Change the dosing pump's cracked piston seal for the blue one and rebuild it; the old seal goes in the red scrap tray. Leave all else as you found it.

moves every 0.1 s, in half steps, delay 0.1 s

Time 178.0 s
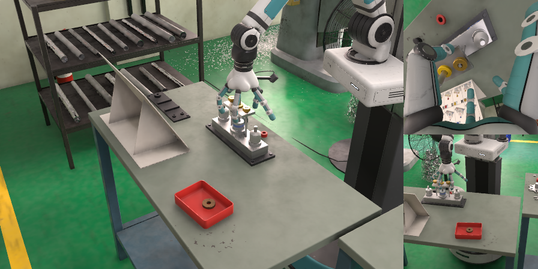C533 R525678558496600501418497443101t500441646i613463629m534547646r466547646l387464629e599548587

R518498516506454507500t500512500m493490500r507490500
R518498514505444505500t500511500m493490500r507490500
R513498513507436504500t500512500m493490500r507490500
R511498512509432504500t500511500m493490500r507491500
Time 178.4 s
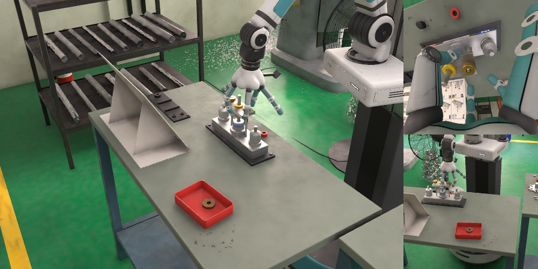C533 R529678561491600502443496418074t500455647i613463629m527536647r473536647l387464629e604546588

R510498508509430502500t500511500m493490500r507491500
R505498505506436501500t500511500m493490500r507490500
R503498503506444499500t500512500m493490500r507490500
R503498503506460499500t500512500m493490500r507490500
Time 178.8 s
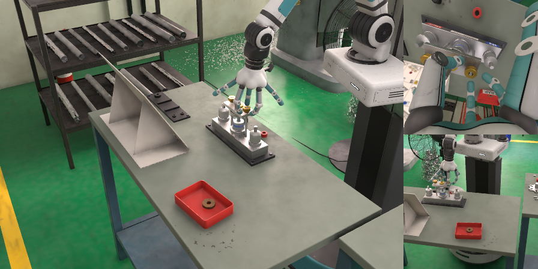C533 R530678562488599502491501400047t500469647i613463629m519525647r481526647l387464629e606545589

R500498502504476499500t500512500m493490500r507490500
Rt500505499m498497499r503497499
Rt500506497i498501502m496495497r504495497l501500501
Rt500511493i495502504m494492494r506492494l504501503
